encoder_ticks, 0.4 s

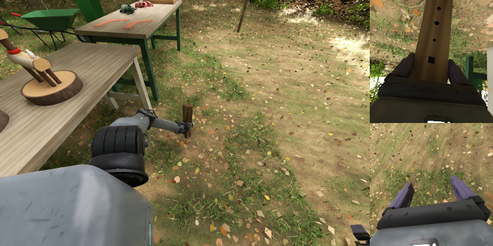R joints 39 7 -20 83 -27 -65 -132, 732 -101 610, 75 16 -64, 10 -99 -13, 94. L joints -8 55 -30 60 8 -40 108, 317 754 251, 26 72 -64, -94 34 0, 82. Torso joints 20. Base. Head 80 52. Camera 173 73 1147, 11 60 -79, 98 -18 0
2489,2124,1822,2994,1740,1310,542,94,1954,2671,1709,2728,2139,1598,3276,82,20,0,0,2048,2957,2640

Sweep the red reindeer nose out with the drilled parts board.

2489,2124,1821,2993,1741,1310,542,94,1940,2675,1710,2749,2150,1585,3278,72,20,0,0,2048,2957,2640
